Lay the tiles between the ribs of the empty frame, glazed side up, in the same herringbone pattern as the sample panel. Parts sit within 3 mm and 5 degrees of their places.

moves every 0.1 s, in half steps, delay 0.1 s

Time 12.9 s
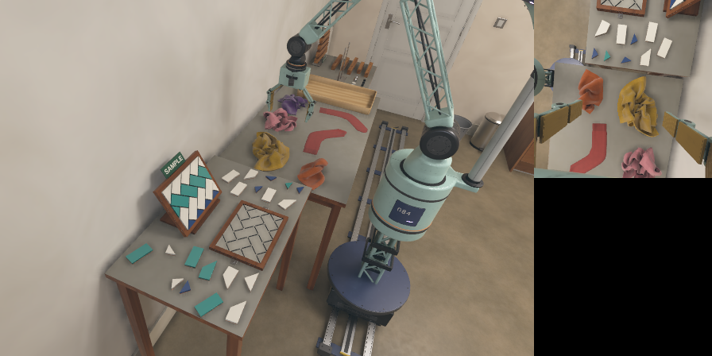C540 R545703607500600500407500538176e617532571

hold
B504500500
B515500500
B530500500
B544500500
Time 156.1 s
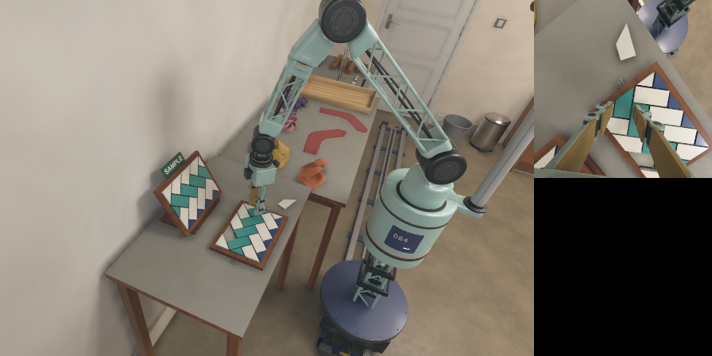C540 R514754503500600500541500409053e558560501

R586490547500468498500
R598498555500466498500
R598506555500466498500
R592514549500468498500
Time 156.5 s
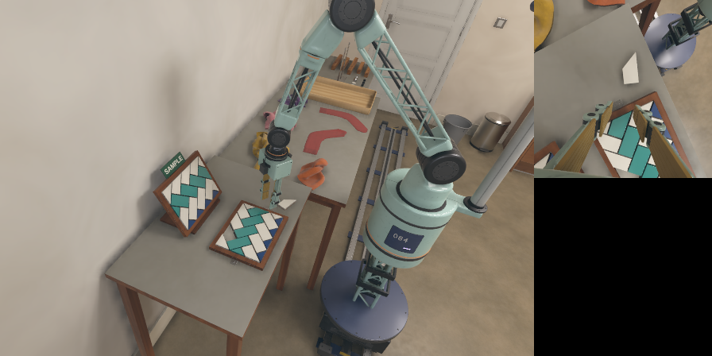C540 R529752512499600500558501419053e564555508

R578520541500470498500
R552524528502480496500
R528524514502490496500
R510514504
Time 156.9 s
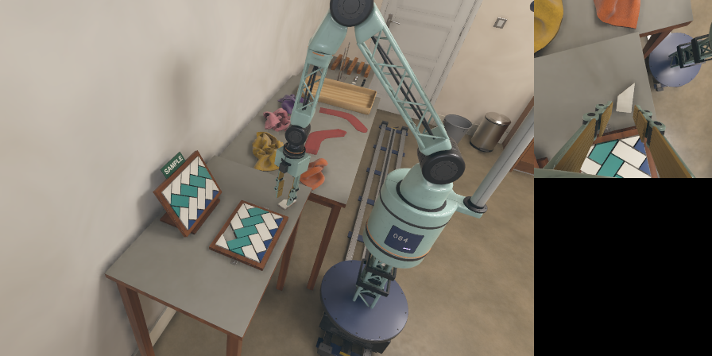C540 R545756521498600500574501432053e566555517

hold
hold
R500500500
hold
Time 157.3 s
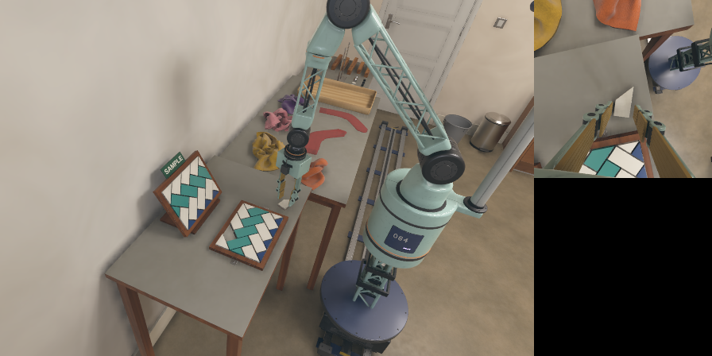C540 R547758521500600500574500433053e564556518

hold
R498516500
R498528500
R498530500
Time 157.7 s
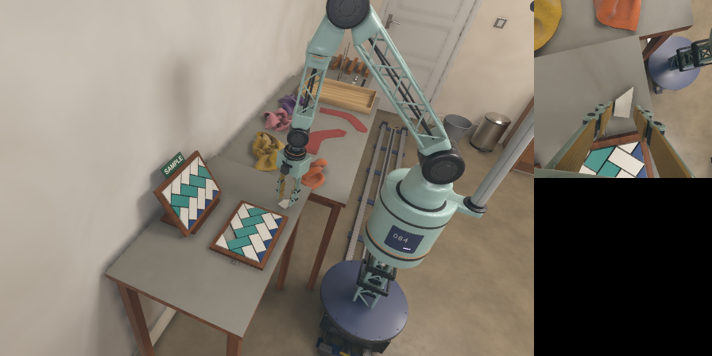C540 R547759521500600500574500433053e563557518

R500518500
hold
hold
R500500500
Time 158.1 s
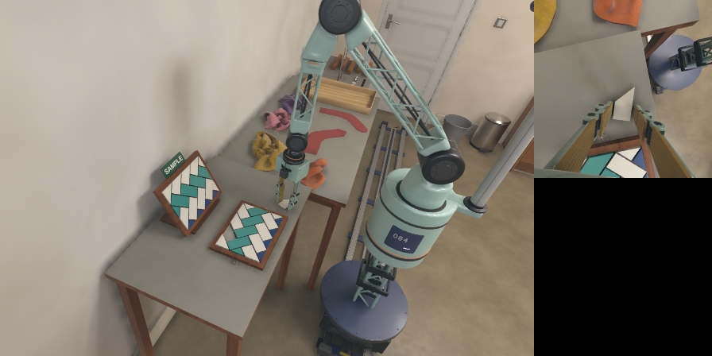C540 R547763521500600500574500433053e560561519

R500500500500500500486
hold
hold
hold
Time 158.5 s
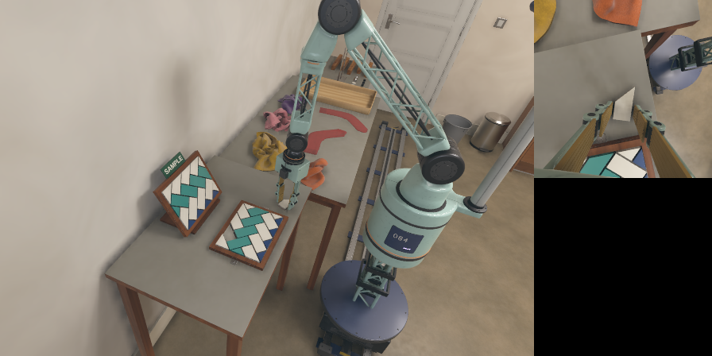C540 R547763521500600500574500433049e559561519

R500500500500500500494
hold
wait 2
R500484500
R498466500
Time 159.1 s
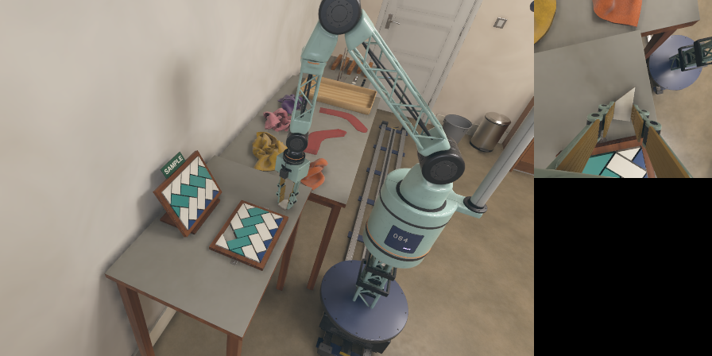C540 R547763521500600500574500433041e560561519

R490456490500494500500
R476458478500486500500
R448464454500472498500
R425466433500458500500
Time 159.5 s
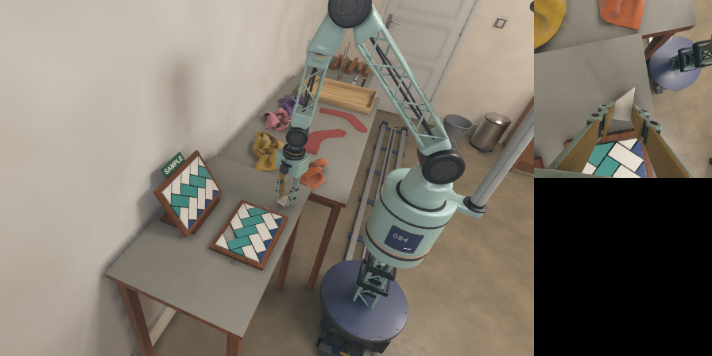C540 R544755519500600500577500437041e565555515

R409476419500450500500
R407482415498448502500
R405490415496448502500
R407496413496450502500
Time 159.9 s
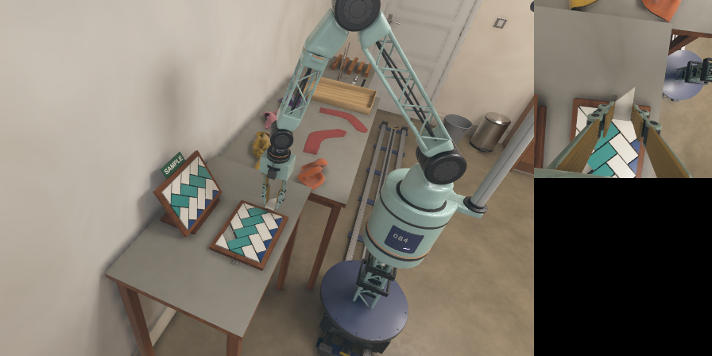C540 R528750504501600502594500465041e565554501

R405500413496450504500
R407504415496448504500
R407510417496448504500
R407516417496450504500
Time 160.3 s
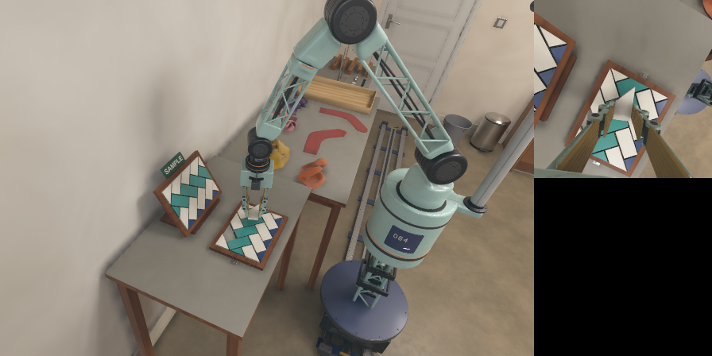C540 R508749487502600501600498501041e560559489

R417522425496454504500
R431526437496462504500
R454528458496474504500
R474526478498486504500
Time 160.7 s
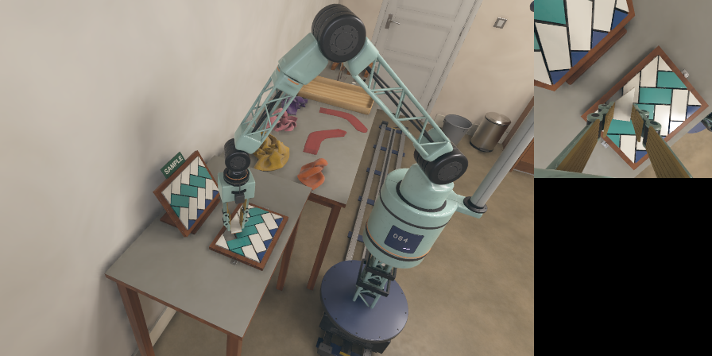C540 R492753471502600501594498533041e552568479

R490516494
hold
hold
R502500500
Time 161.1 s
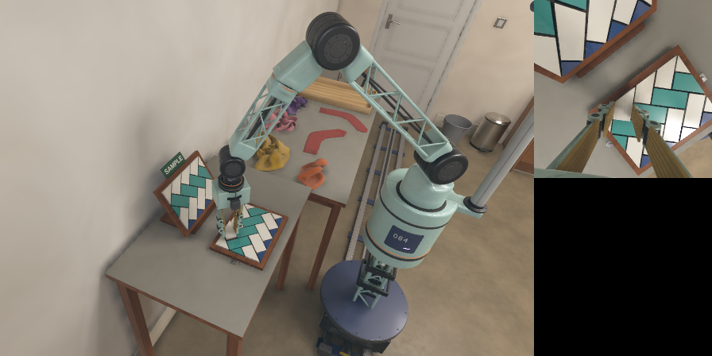C540 R488756468500600501592500539041e550572477

hold
hold
R500506500
R500512500
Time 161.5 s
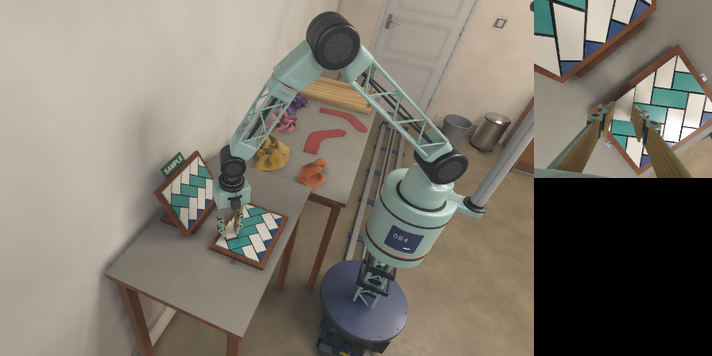C540 R488756468500600500592500539041e550571477

R500514500
R500512500
hold
hold
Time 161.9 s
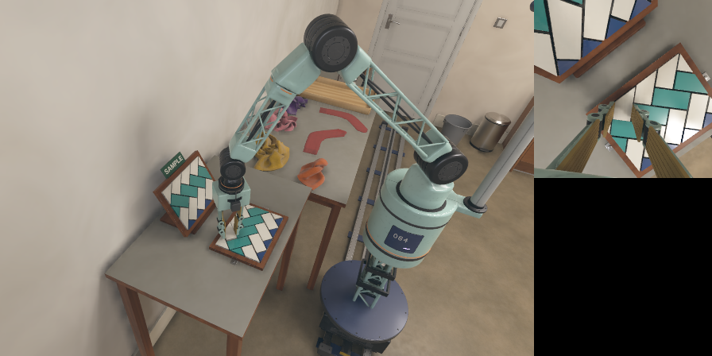C540 R488759468500600500592500539041e549573477

hold
R500500500500500500510
R500500500500500500507
hold
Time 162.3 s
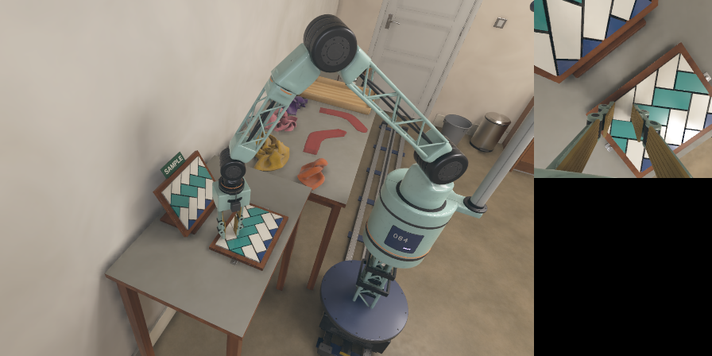C540 R488759468500600500592500539044e549573477

hold
hold
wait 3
R500484500
R500468504500500500540
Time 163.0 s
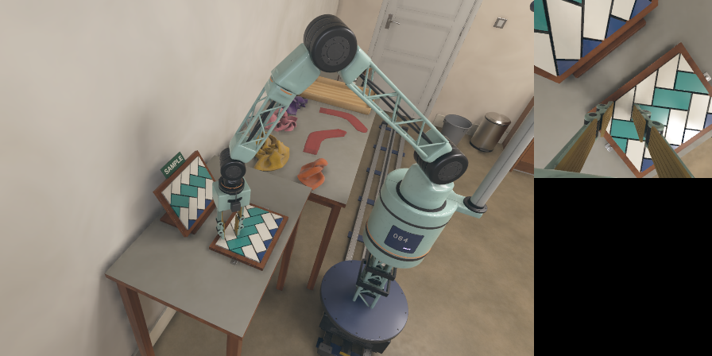C540 R488759468500600500592500539048e549573477

R510454514500500500540
R522450530500500500540
R538432552500500500540
R551414570
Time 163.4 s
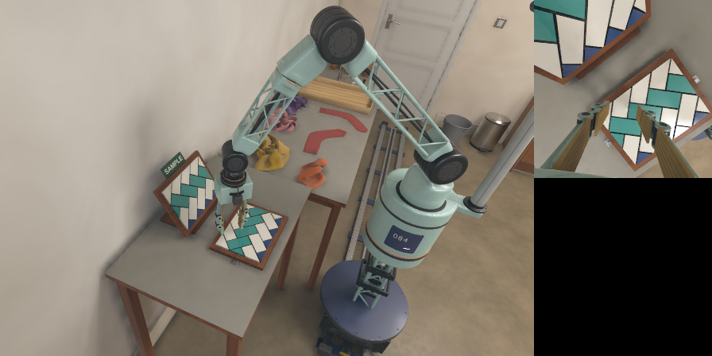C540 R490751471499600500592500539074e554567479

R555412574
R551424566500500496500
R536448548
R522468532
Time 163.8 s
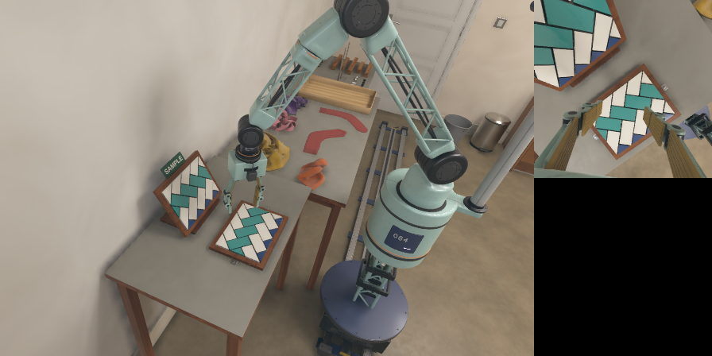C540 R500734485498600499592502539100e568551489

R510488514
hold
hold
hold
